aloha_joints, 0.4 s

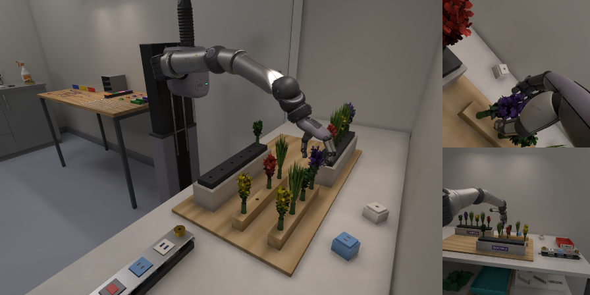R joints 102 -3 -35 35 -127 39 153, 726 -218 147, 0 0 -100, 100 0 0, 47, tips 13 10 105, 18 71 106, 4 67 105, -11 68 102. Torso joints 799. Base. Camera 900 -848 453, -57 71 -41, 79 61 -3
[1.777, -0.056, -0.618, 0.611, -2.208, 0.677, 2.668, 0.58, 0.013, 0.010, 0.105, 0.018, 0.071, 0.106, 0.004, 0.067, 0.105, -0.011, 0.068, 0.102, 0.799, 0.000, 0.000, 0.000]

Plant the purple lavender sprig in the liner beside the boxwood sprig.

[1.777, -0.056, -0.618, 0.611, -2.208, 0.677, 2.668, 0.48, 0.013, 0.011, 0.105, 0.018, 0.065, 0.106, 0.003, 0.065, 0.105, -0.011, 0.060, 0.102, 0.799, 0.000, 0.000, 0.000]
